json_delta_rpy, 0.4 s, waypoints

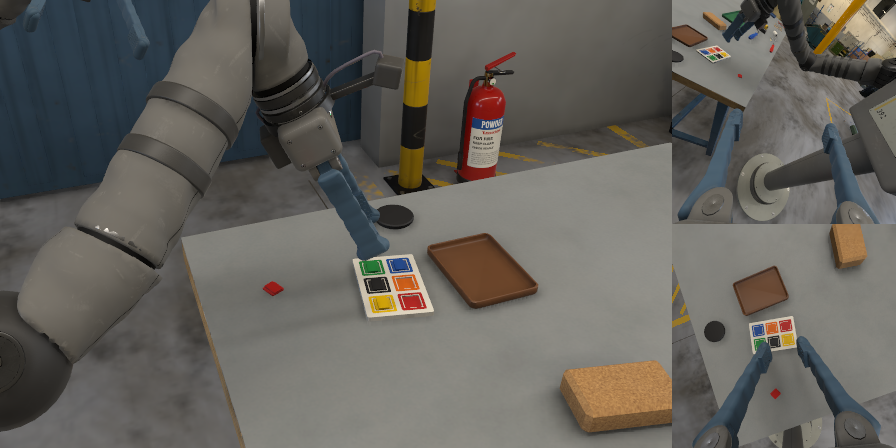R 656 -270 107, 41 -11 -90, -26 -97 0, 40. L 436 135 220, -15 -90 -41, -92 -3 40, 124. Camera 398 -817 516, 32 77 -56, 93 -38 0

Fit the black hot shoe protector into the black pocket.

{"right": {"position": {"x": -54.2, "y": -32.2, "z": 41.1}, "rotation": {"roll": -4.1, "pitch": -15.6, "yaw": 0.6}}, "left": {"position": {"x": -0.1, "y": -0.2, "z": 0.0}, "rotation": {"roll": 0.1, "pitch": 0.0, "yaw": 0.0}}}
